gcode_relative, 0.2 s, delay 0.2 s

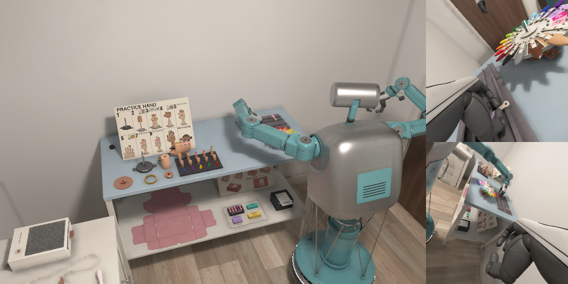R 398 -357 166, 0 0 -100, 55 84 0, 8, tips 18 31 106, 18 64 108, 7 43 74. L 642 271 12, 0 0 -100, -9 100 0, 0, tips 17 -35 106, 19 -54 108, 6 -43 74. Base. Camera -1032 1000 1221, 79 -21 -58, -27 -96 -2

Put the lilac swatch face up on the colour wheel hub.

T1 G91 G1 X0.0 Y0.0 Z0.0 A0.0 B0.0 C0.0 S7.5
T2 G91 G1 X0.6 Y1.1 Z17.3 A0.0 B0.0 C2.0 S0.5
T2 M100 (middle) -0.7 -0.1 -1.6
